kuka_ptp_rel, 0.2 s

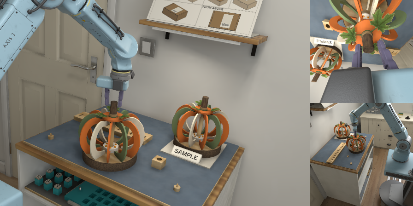R joints 9 32 -5 95 -14 62 125, 576 -117 232, 0 0 -100, -39 92 0, 35. Torso joints 592. Base. Camera -264 -664 610, 85 41 -34, 47 -87 12

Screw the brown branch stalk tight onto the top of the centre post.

PTP_REL {A1 0.13, A2 -3.24, A3 0.32, A4 1.18, A5 -1.27, A6 2.39, A7 -3.31}
GRIP(71.9)
